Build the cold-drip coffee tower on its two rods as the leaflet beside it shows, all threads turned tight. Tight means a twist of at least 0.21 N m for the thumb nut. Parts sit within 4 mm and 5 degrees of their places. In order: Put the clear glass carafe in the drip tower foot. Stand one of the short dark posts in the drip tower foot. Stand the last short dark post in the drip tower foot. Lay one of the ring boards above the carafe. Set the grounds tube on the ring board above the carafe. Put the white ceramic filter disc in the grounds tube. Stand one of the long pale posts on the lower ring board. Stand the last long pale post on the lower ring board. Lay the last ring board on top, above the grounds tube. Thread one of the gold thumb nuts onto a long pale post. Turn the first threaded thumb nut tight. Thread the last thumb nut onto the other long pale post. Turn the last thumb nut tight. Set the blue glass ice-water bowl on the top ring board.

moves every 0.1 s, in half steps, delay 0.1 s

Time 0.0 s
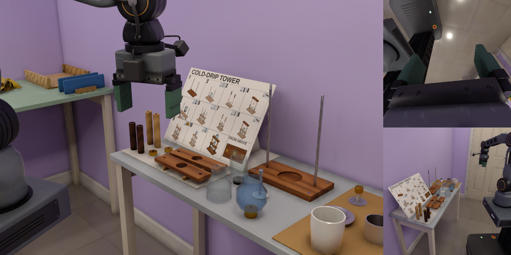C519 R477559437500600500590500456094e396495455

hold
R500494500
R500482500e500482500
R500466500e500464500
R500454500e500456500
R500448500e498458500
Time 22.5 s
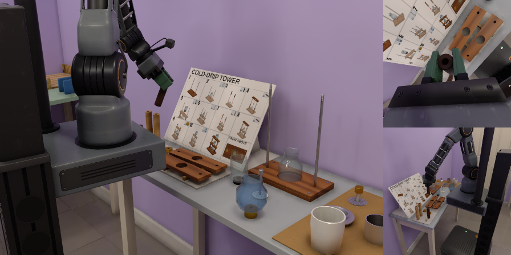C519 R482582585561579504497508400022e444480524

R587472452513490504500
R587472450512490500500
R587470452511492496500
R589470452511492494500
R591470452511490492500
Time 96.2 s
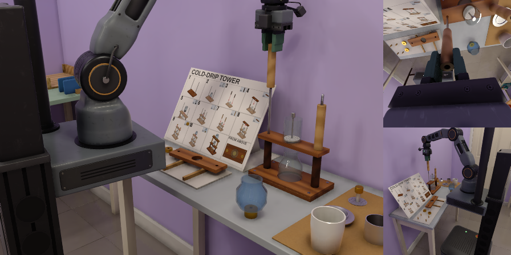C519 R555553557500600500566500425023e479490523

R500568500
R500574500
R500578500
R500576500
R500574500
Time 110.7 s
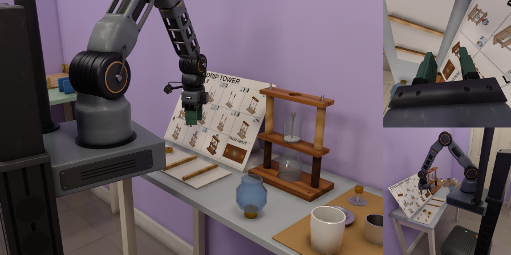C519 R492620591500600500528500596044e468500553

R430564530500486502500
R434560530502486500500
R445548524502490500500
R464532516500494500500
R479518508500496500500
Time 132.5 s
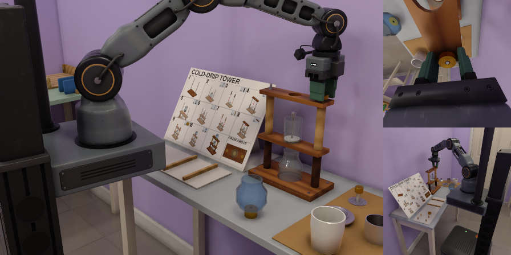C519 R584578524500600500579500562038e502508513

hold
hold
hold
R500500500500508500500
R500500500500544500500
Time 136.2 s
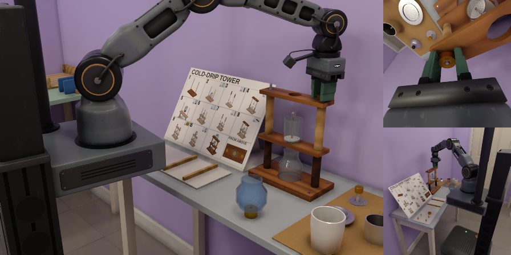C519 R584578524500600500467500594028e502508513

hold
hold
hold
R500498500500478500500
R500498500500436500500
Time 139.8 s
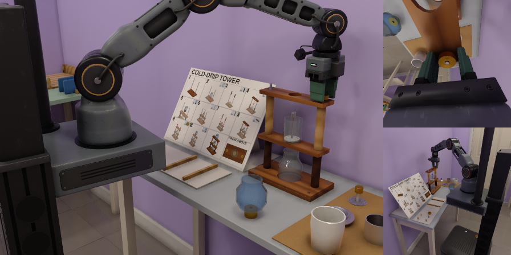C519 R584578524500600500579500561038e502508513

hold
hold
hold
R500500500500522500500
R500500500500564500500
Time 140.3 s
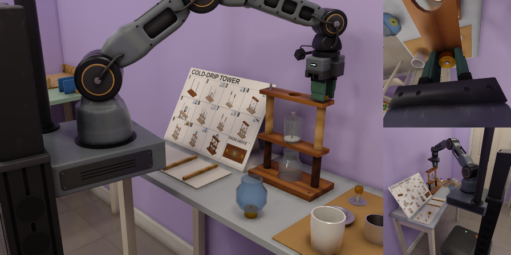C519 R584578524500600500580500559029e502508513

R500500500500592500500
R500500498500598500500
R500500498500600500500
R500500498500602500500
R498500498500600500500
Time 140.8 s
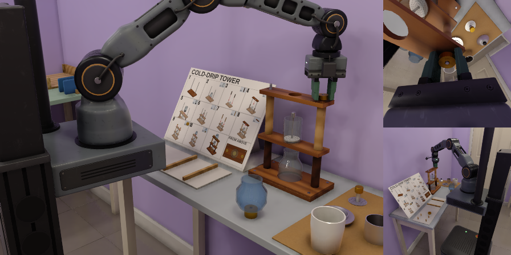C519 R584578524500600500597499476029e502509513

R498500498500600500500
R498500498500602500500
R498500498500602500500
R498500500500600500500
R498500500500600500500
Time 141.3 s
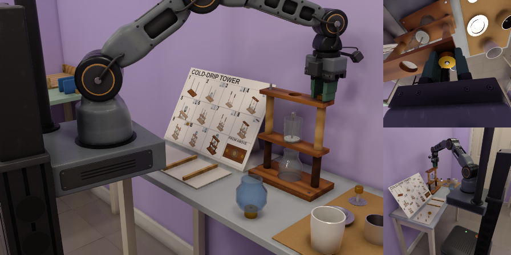C519 R584578524500600500535500406029e502509513

R498500500500600500500
R498500500500602500500
R498500500500602500500
R498500500500600500500
R498500500500600500500
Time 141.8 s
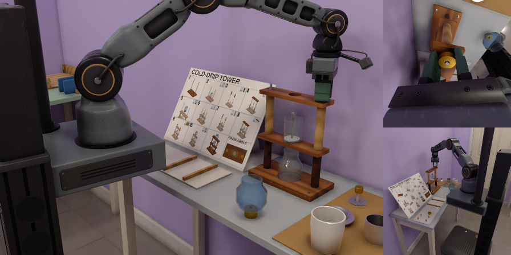C519 R584578524500600500443500418029e502509513

R498500500500600500500
R498500500500600500500
R498500500500602500500
R498500502500602500500
R498500502500600500500
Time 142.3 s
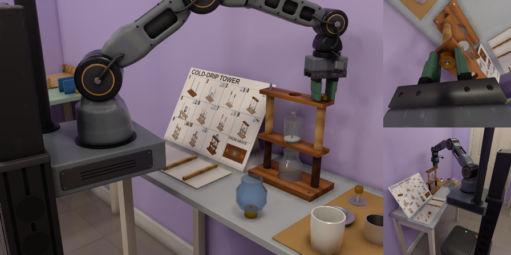C519 R584578524500600500400500501029e502509513

R498500502500600500500
R500500502500602500500
R500500502500600500500
R500500502500602500500
R500500502500578500500
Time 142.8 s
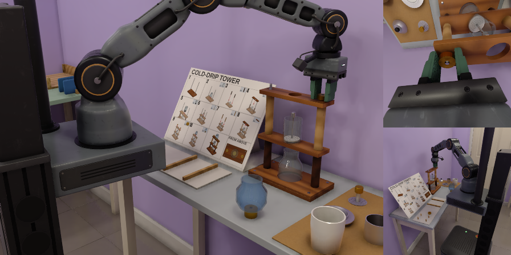C519 R584578524500600500444500583029e502509513

R500500500500536500500
hold
hold
R500500502500500500510
R500500502500500500509
hold
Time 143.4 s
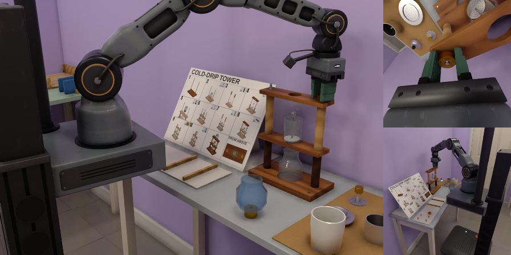C519 R584578524500600500467500594029e502509513

hold
R500500500500492500500
R500500498500458500500
R500500498500420500500
R500500500500404500500
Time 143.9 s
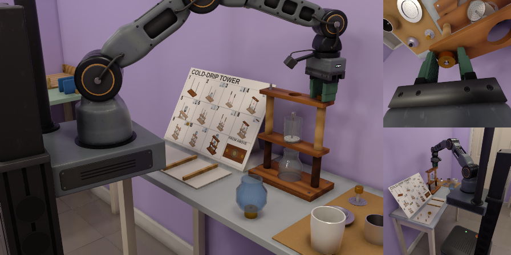C519 R584578524500600500446500584038e502509513

R500500500500400500500
R500500500500398500500
R500500500500398500500
R500500500500400500500
R500500500500400500500
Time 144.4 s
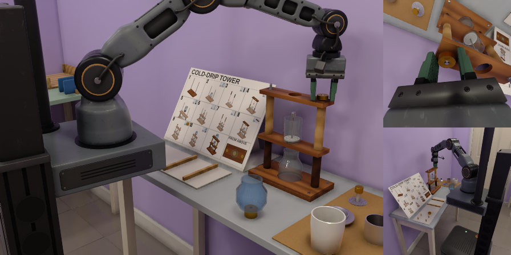C519 R584578524500600500400500504038e502509513

R500500500500398500500
R500500500500400500500
R500500500500400500500
R500500500500400500500
R500500500500400500500
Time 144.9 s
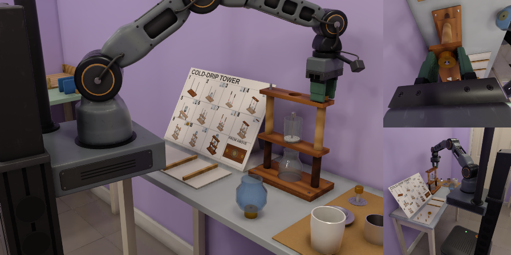C519 R584578524500600500440500420038e502509513

R500500500500400502500
R500500500500398500500
R500500500500398500500
R500498498500400500500
R500500500500398500500
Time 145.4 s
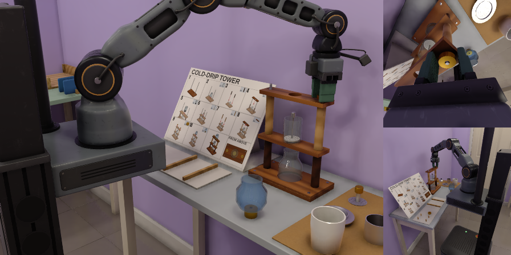C519 R584578524500600500532500405038e502509513

R500500500500400500500
R500500500500400500500
R500500500500400500500
R500500500500400500500
R500500500500398500500
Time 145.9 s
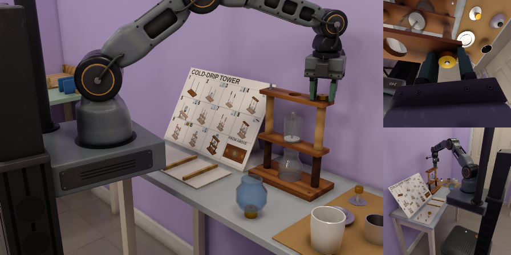C519 R584578524500600500596500473038e502509513

R500500500500398500500
R500500500500400500500
R500500500500406500500
R500500500500442500500
hold
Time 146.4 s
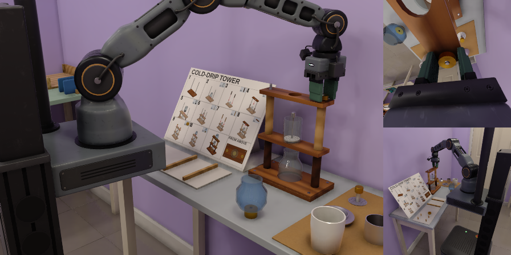C519 R584578524500600500581500559038e502509513

hold
R500500500500500500462
hold
hold
hold
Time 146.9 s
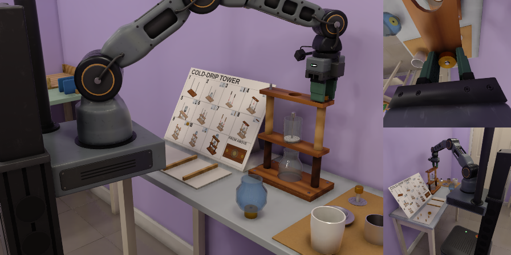C519 R584579524500600500579500562030e502509513

hold
hold
R500498500500508500500
R500498500500546500500
R500500500500584500500
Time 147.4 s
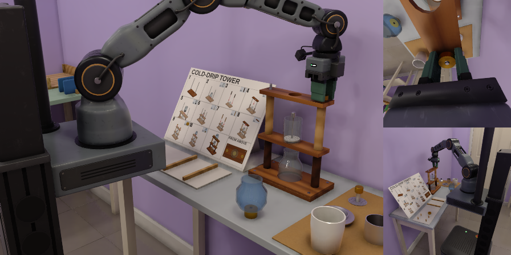C519 R584579524500600500587500549029e502509513

R500500500500600500500
R500500500500604500500
R498500500500604500500
R498498500500604500500
R498498500500604500500
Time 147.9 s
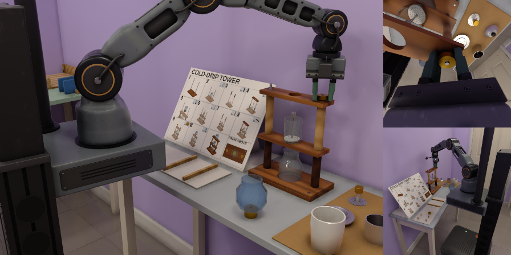C519 R584579524500600500589500454029e502509513

R498498500500604500500
R498498500500604500500
R498498500500606500500
R498498500500606500500
R498498500500604500500
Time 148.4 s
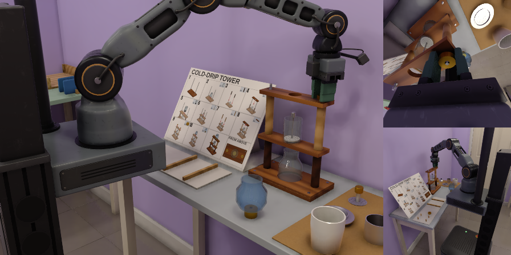C519 R584579524500600500509500400029e502509513

R498498500500604500500
R498498500500604500500
R498498500500604500500
R498498500500604502500
R498498500500604502500
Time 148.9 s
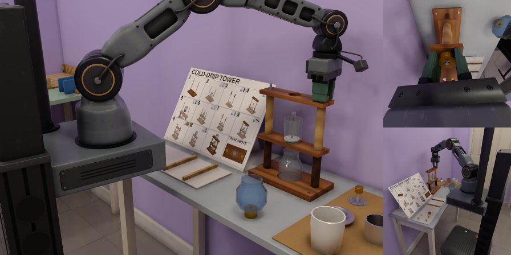C519 R584579524500600500421500439029e502509513

R498498500500602500500
R498498500500604500500
R498498500500606500500
R498498500500604500500
R498498500500598500500
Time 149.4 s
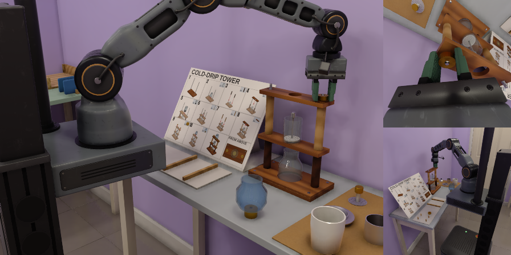C519 R584579524500600501406500533029e502509513

R498498500500560500500
hold
R498498500500506502500
hold
hold
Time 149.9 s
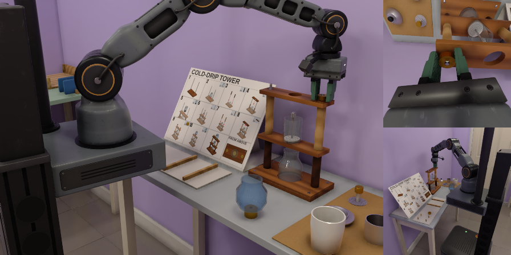C519 R584579524500600500417500556028e502509513

R498498500500524500500
R498498500500544500500
R500498500500534500500
hold
hold
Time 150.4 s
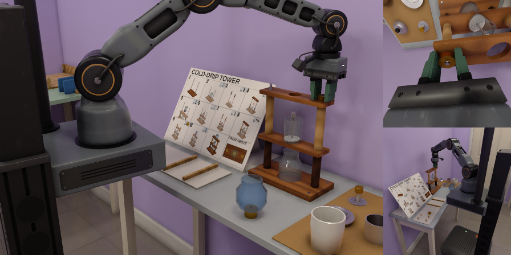C519 R584579524500600500431500572029e502509513

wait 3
R500496502
hold
hold
R500496500500526500500
R500496500500544500500
R500496500500534500500
hold
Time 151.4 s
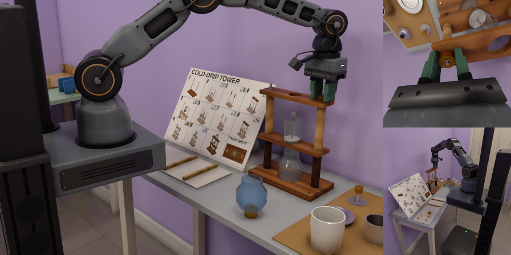C519 R584579524500600500445500584030e502509513

R498498500
hold
hold
R498498500500524500500
R498498500500544500500
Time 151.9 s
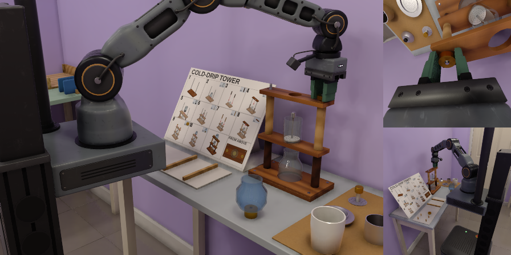C519 R584578524500600500458500591029e502509513

R500498500500532500500
hold
hold
R500498500500502500513
hold
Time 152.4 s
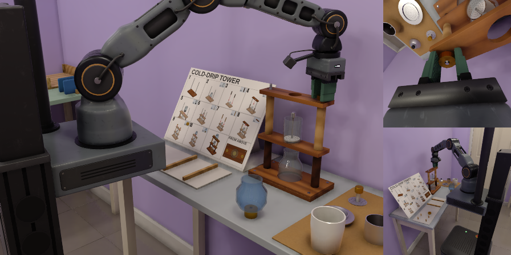C519 R584578524500600500466500594028e502509513

hold
hold
R500498500
R498480500
R494462503500498500500
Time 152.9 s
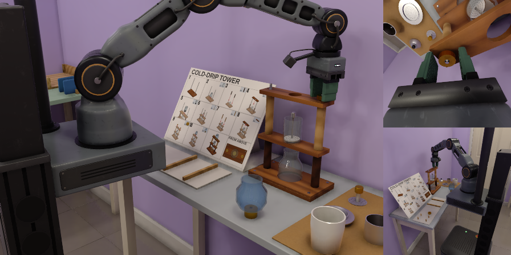C519 R584576524500600500467500594042e502508513

R469466509500488500500
R440484519500478500503
R421504524500470500500
R413518527500466500500
R412524530500464502500
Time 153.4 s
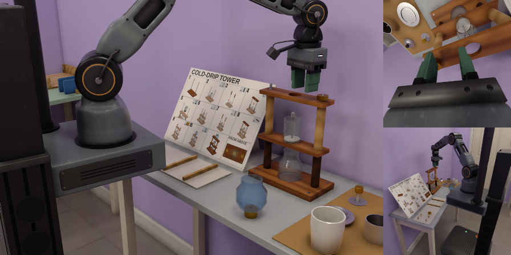C519 R567574529501600500447500585042e489495514

R412526530500464502500
R412528530500464500500
R416530531500466500500
R419532534500466502500
R419534536500464502500
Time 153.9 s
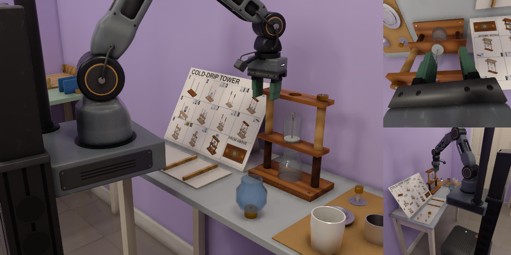C519 R541583539500600500419500559045e476487516

R421536538500464500500
R424540542500466500500
R428542543500466502500
R431544545500466502500
R433544546500466500500
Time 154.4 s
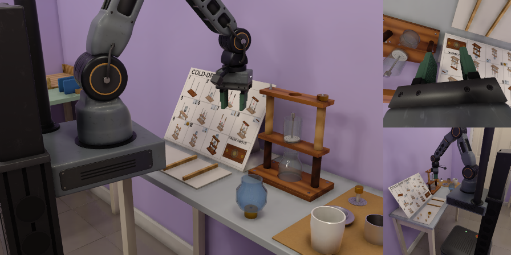C519 R523594549500600500405500532045e469485521

R431546547500464500500
R431546547500464500500
R433546546502466502500
R433546546502466502500
R433546546500466500500
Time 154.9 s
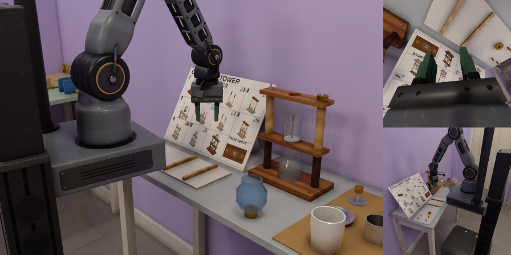C519 R504607562500600500400500498045e468487530

R433546548500464500500
R431548549500464502500
R433548546500466502500
R433546546502466500500
R431546549502464500500
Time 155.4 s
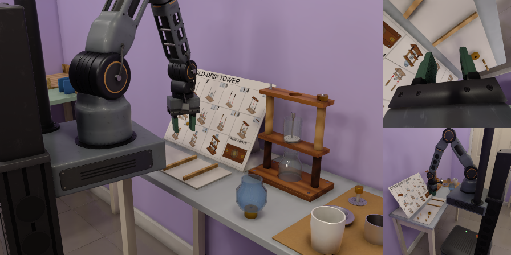C519 R485620575500600500406500465045e466493545

R433546548500464500500
R433546548500466502500
R435546548502466502500
R440542543502468500500
R446536538500472500500
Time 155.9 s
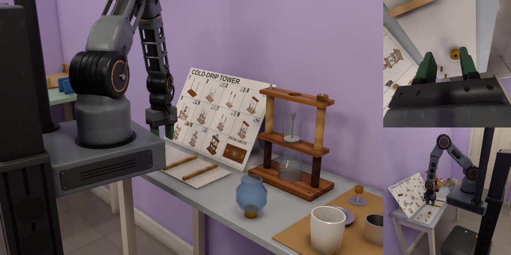C519 R466633588500600500423500436045e458503561

R460526529500480500500
R477516518500488502500
R489508508500494502500
hold
hold
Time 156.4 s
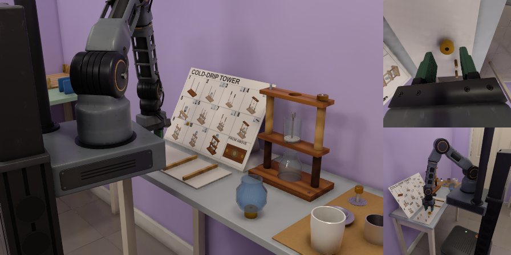C519 R460637593500600500431500428045e454507565

hold
R500522500
R500542500
R500544500
R500534500
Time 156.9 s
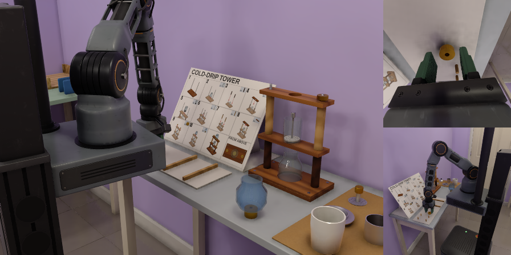C519 R460644593500600500431500428045e455513569

R500520498
hold
hold
R502498500502500500460
R500498500500500500460
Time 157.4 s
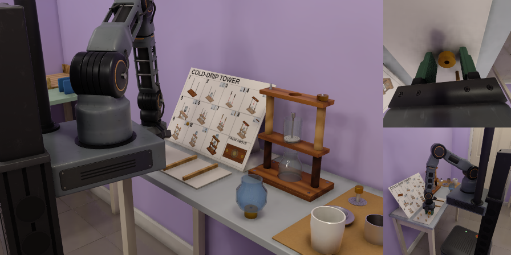C519 R460646593500600500431500428045e455515571

R500500500500500500460
hold
R500500500500500500460
hold
hold
